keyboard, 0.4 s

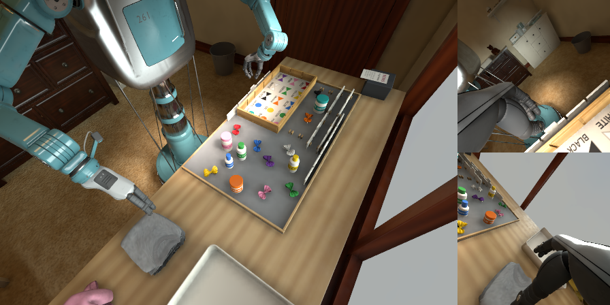R -297 550 251, 0 100 0, 90 0 -45, 96, tips 15 -12 123, 21 106 124, 4 106 125. L 74 639 911, 0 100 0, 81 0 -58, 12, tips 15 -33 124, 21 -60 126, 4 -61 125. Base. Camera 763, -5 81 59, 100 7 0

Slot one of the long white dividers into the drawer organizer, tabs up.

L> a4 f31 s1 x1
